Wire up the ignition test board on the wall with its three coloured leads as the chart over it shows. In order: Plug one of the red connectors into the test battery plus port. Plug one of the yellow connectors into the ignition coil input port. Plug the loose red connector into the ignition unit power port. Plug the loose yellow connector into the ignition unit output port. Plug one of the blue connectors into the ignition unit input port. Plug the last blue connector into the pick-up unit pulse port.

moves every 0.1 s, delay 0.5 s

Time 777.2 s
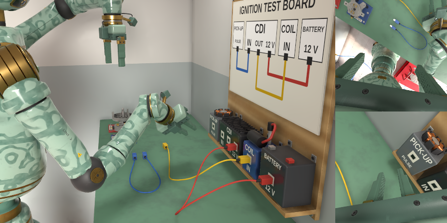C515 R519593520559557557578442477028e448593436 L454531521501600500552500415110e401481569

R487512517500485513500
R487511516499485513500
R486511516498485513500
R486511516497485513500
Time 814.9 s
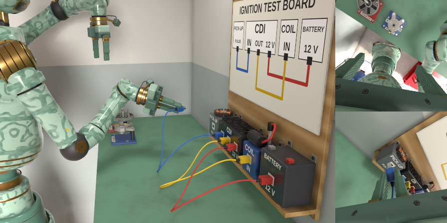C515 R511575535595529488524409467015e424593486 L433531570501600500552500415110e379481618

R510518499487513496500
R509518499488512497500
R508516499492509498500
R506513500496505500500
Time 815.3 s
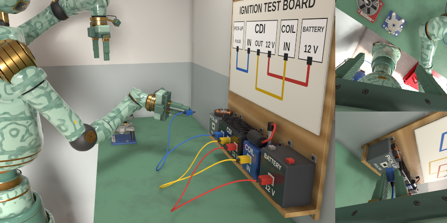C515 R519580535592515465508402481015e429589495 L433531570501600500552500415110e379481618

R503508500
hold
hold
hold
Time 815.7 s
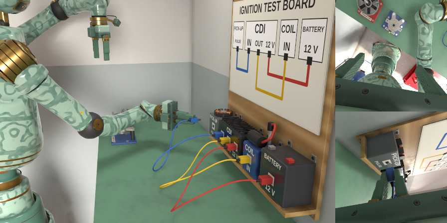C515 R524587535585501447500400498015e433582505 L433531570501600500552500415110e379481618

R505499489
R510499478
R512500473
R512499476500500499500
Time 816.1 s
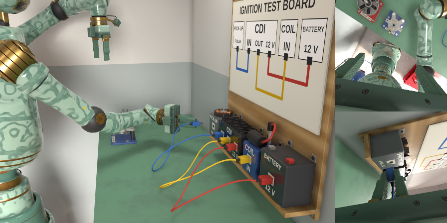C515 R525590535584500445500400500015e434578510 L432531570501600500552500415110e379481618

R511499484
R509499492
R506499497
hold
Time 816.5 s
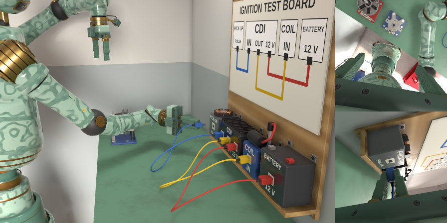C515 R528590529584500445501400500015e435579506 L433531570501600500552500415110e379481618

hold
hold
hold
R501499501
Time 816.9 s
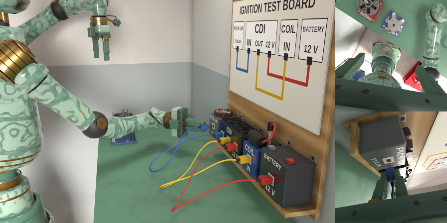C515 R533590523584499445500400500015e438580501 L433531570501600500552500415110e379481618

R503499501
R504499502
R505500501
R505499501
R506499500
R506499501
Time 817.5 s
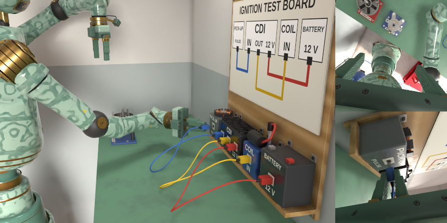C515 R533590524584500445500400500015e438579502 L433531570501600500552500415110e379481618

R507499501
R507499501
R508499501
R510499501
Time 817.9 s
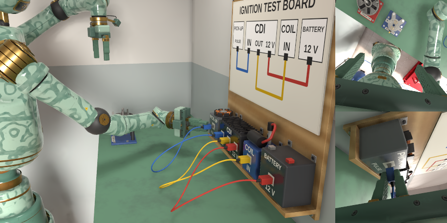C515 R535590524584499445500400501015e440577503 L432531570501600500552500415110e379481618

R511499501
R501500500500500500500
R501500500500499500500
hold
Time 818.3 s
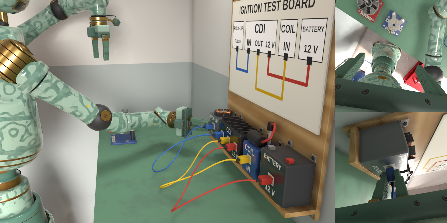C515 R537590524583500444500400501015e441574505 L432531570501600500552500415110e379481618

hold
hold
hold
R499499500501498500500
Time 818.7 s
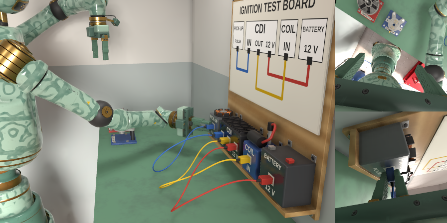C515 R538590525583500444500400500015e442572507 L432531570501600500552500415110e379481618

R498499500
R497499500
hold
hold
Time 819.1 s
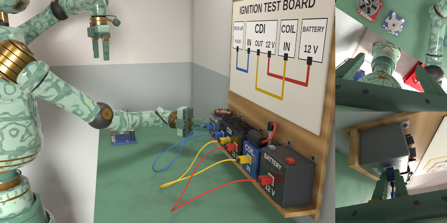C515 R538590525583499444500400501015e442573506 L432531570501600500552500415110e379481618

hold
R499499500
hold
hold
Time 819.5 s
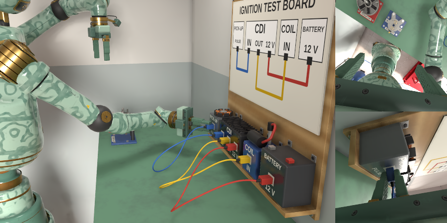C515 R538590525584500446500400500015e441575504 L433531570501600500552500415110e379481618

hold
R499499500500500500513
hold
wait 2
R499499500
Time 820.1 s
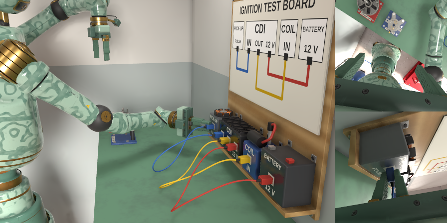C515 R538590525584500446500400500015e441575504 L433531570501600500552500415110e379481618

R490499504
R480499511
R474497514506501501500
R472493514513501503500
R473488511518500504500
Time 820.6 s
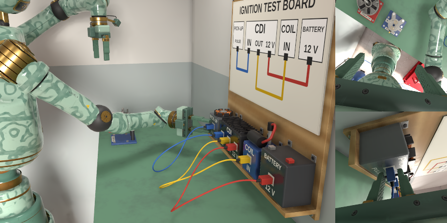C515 R537590525584500446500400500028e441575504 L433531570501600500552500415110e379481618

R474484508519500503500
R476481504519501503500
R478479503519501504500
R479478502519501504500
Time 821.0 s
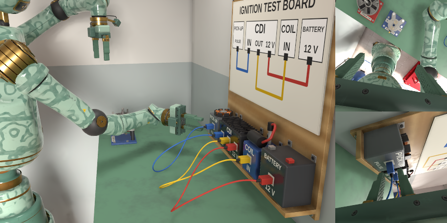C515 R529589529584505446502400494028e437579505 L433531570501600500552500415110e379481618

R480476501519501503500
R481477501518501503500
R483479502516500503500
R486482501511500502500
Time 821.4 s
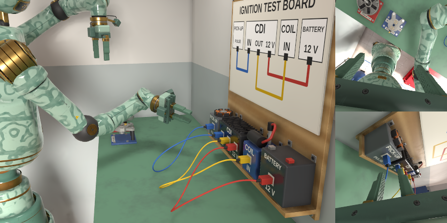C515 R519582532583524449507406467028e428584506 L432531570501600500552500415110e379481618

R490486500506501501500
R494492499
R498496499501500500500
hold
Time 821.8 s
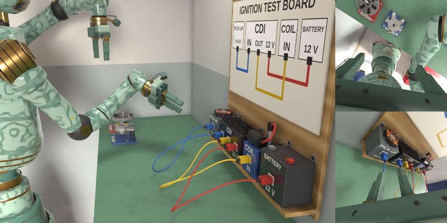C515 R511573532581541458512419443028e422585511 L432531570501600500552500415110e379481618

hold
R499500500
hold
hold
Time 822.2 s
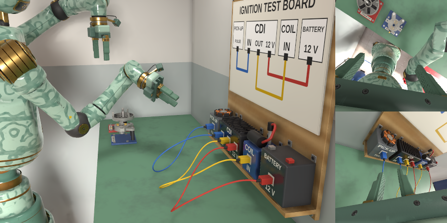C515 R507568532580546461513424437028e419584515 L432531570501600500552500415110e379481618

hold
hold
hold
hold
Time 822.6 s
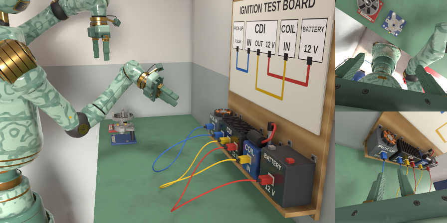C515 R507568532580546462513424436028e419584515 L432531570501600500552500415110e379481618

hold
hold
hold
hold
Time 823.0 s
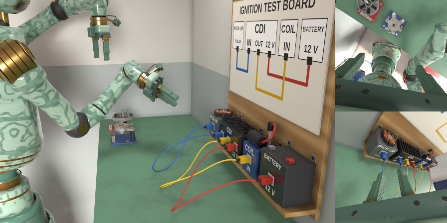C515 R507568532580546462513424436028e418584515 L432531570501600500552500415110e379481618

done
